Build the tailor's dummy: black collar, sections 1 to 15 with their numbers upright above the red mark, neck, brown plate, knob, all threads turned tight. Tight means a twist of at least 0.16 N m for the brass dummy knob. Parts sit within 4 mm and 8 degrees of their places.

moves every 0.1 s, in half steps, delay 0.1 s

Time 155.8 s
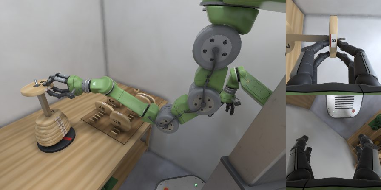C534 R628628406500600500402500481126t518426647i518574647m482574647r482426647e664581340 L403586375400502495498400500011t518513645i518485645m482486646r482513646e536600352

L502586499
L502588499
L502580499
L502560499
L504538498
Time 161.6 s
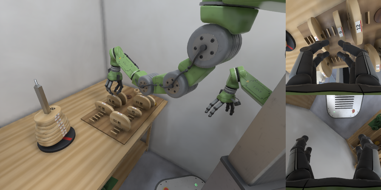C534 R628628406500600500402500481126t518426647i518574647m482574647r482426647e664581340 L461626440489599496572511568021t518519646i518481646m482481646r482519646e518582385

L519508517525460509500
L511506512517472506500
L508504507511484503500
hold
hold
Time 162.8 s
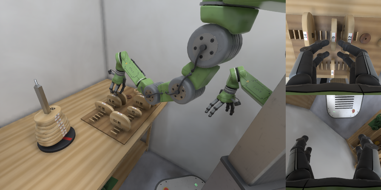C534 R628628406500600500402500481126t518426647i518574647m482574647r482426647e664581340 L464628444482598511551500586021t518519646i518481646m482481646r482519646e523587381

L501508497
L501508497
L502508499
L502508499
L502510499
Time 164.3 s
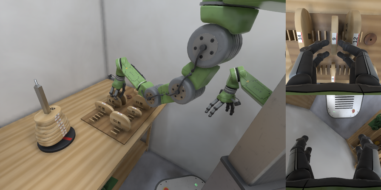C534 R628628406500600500402500481126t518426647i518574647m482574647r482426647e664581340 L463637444482598511551500586021t518519646i518481646m482481646r482519646e524589380

L501508497
L501508497
L502506499
L504502498
L504500498
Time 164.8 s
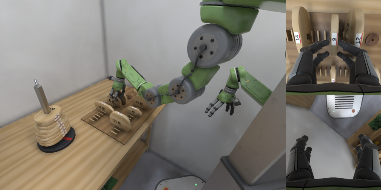C534 R628628406500600500402500481126t518426647i518574647m482574647r482426647e664581340 L463639444482598511551500586021t518519646i518481646m482481646r482519646e524590379

hold
hold
Lt500496500i500505500m500504500r500495500
hold
Li500505500m500505500r500495500
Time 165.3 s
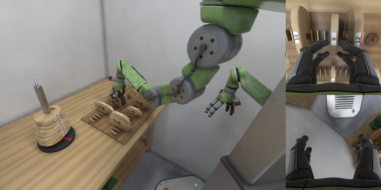C534 R628628406500600500402500481126t518426647i518574647m482574647r482426647e664581340 L464639444482598511551500586017t518517646i518483647m482483646r482517647e524590379

Lt500501500i500500499m500502500r500499500
Lt500491496i500515494m500514494r500485494
Lt500480491i500528486m500528486r500471485
Lt500473486i500537478m500537477r500462476
Lm500536478r500463477
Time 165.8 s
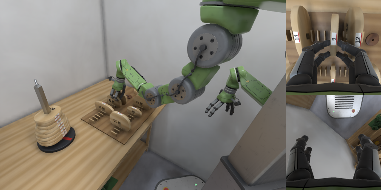C534 R628628406500600500402500481126t518426647i518574647m482574647r482426647e664581340 L464639444482598511551500586011t518515646i518487646m482486646r482514646e524590379

L501494497
L502488499
L500472500
L500450500
L502426499
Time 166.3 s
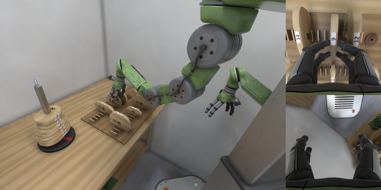C534 R627628406500600500402500481126t518426647i518574647m482574647r482426647e664581340 L463634444482598511551500586011t518514645i518487646m482486646r482514646e524589380

L503406496
L498392492496502502500
L492384486495504507500
L484384475493508513500
L477390462490512519500
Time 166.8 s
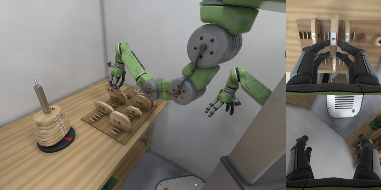C534 R628628406500600500402500481126t518426647i518574647m482574647r482426647e664581340 L461606441477597509553505584011t518514645i518487646m482486646r482514646e521579383

L468394451488514523500
L464398442486518528500
L459400438485520531500
L457404435484520534500
L452412430482522537500
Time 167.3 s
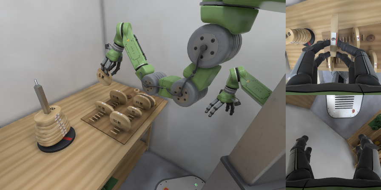C534 R628628406500600500402500481126t518426647i518574647m482574647r482426647e664581340 L452581428456590504561527574011t518514645i518487646m482486646r482514646e519574382

L447420429480524538500
L436428430481524540500
L427438433480524543500
L417450436480526543500
L407464439480526543500
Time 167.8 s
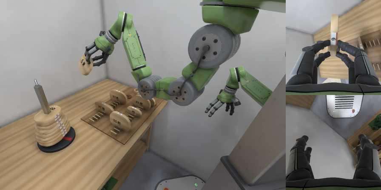C534 R628628406500600500402500481126t518426647i518574647m482574647r482426647e664581340 L431560408425566504559564549011t518514645i518487646m482486646r482514646e514581377

L404476434481526545500
L408486425479526546500
L419498415479528546500
L434508406481528545500
L453518398481528545500
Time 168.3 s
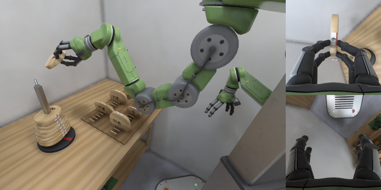C534 R627628406500600500402500481126t518426647i518574647m482574647r482426647e664581340 L408557390408537514540588525011t518514645i518487646m482486646r482514646e515592359

L472524395481528545500
L488532399482526542500
L502538412485522538500
L505538431488516532500
L506534453492512523500
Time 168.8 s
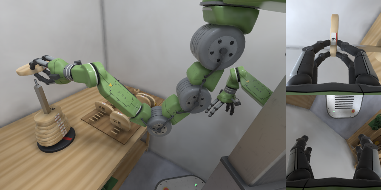C534 R628628406500600500402500481126t518426647i518574647m482574647r482426647e664581340 L403565363406504534505600502011t518514645i518487646m482486646r482514646e528602344

L504526475495506512500
L502516492498502505500
L503508501
hold
hold
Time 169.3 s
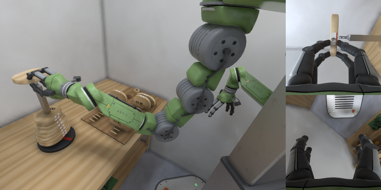C534 R627628406500600500402500481126t518426647i518574647m482574647r482426647e664581340 L403569360407500536500600500011t518514645i518487646m482486646r482514646e531603343

hold
hold
L502500499
L504506500499502498500
L504514500498502496500
L504520500498502496500
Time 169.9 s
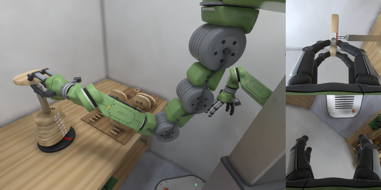C534 R627628406500600500402500481126t518426647i518574647m482574647r482426647e664581340 L404571360407501537501600499011t518514645i518487646m482486646r482514646e531603343

L504526498
L504528498
L502526499
L503524501
L503524501
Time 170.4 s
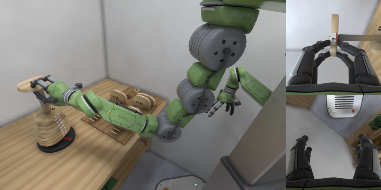C534 R627628406500600500402500481126t518426647i518574647m482574647r482426647e664581340 L404579360407502538502600499011t518514645i518487646m482486646r482514646e534604343

L503532501
L502548499
L502564499
L502578499
L503584501
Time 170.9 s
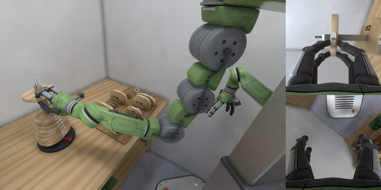C534 R628628406500600500402500481126t518426647i518574647m482574647r482426647e664581340 L404594360407502538502600499011t518514645i518487646m482486646r482514646e537605344

L503576501
L502560499
L502536499
L503518501
L503506501
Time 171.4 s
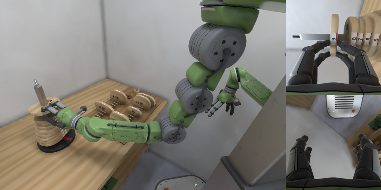C534 R628628406500600500402500481126t518426647i518574647m482574647r482426647e664581340 L404608360407502538502600499011t518514645i518487646m482486646r482514646e539606344

hold
hold
Lt500487494i500519491m500520491r500480491
Lt500499500i500501500m500501500r500499500
Lt500501500i500499500m500499500r500501500
Lt500501500i500499500m500499500r500501500
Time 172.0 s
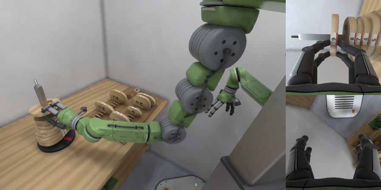C534 R628628406500600500402500481126t518426647i518574647m482574647r482426647e664581340 L404608360407502538502600499015t518516646i518485646m482484646r482515646e539606344

Lt500502499i500499499m500499499r500501499
Li500498500m500499500r500502500
Lt500502500m500499500r500502500
Li500499500m500499500r500501500
hold
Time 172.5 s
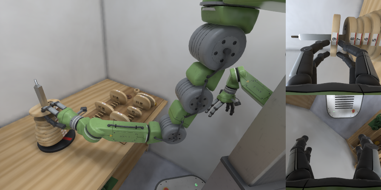C534 R628628406500600500402500481126t518426647i518574647m482574647r482426647e664581340 L404608360407502538502600499020t518519646i518483646m482482646r482518646e539606344

L504500500
L506504499
L510508497499502498500t500499500
L511510496
L513510495
L513510495
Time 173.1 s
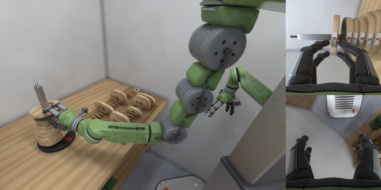C534 R628628406500600500402500481126t518426647i518574647m482574647r482426647e664581340 L406610360408503538503600499019t518519646i518483646m482482646r482518646e540606344

L515506494
L519496494
L527484494t500499500
L537478500495506498500t500501500i500498500m500498500r500502500
L547476515488512495500i500497500
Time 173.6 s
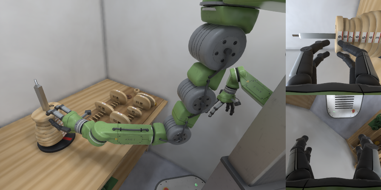C534 R627628406500600500402500481126t518426647i518574647m482574647r482426647e664581340 L411610358408504539503600498019t518518646i518483646m482482646r482518646e546607344

L555480534479518491500t500502501i500497501
L564490554471526489500
L566498566466532484500
L565504572465534483500
L559506575464536484500
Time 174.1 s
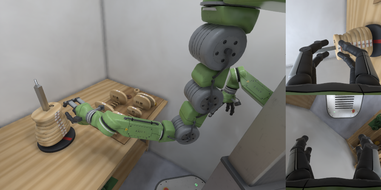C534 R628628406500600500402500481126t518426647i518574647m482574647r482426647e664581340 L429608373422528556512594469024t518520647i518480647m482480646r482520646e553607345

L551508577463536482500
L546510580463536482500
L543510582463538482500
L545512585463538482500
L553512587463536482500
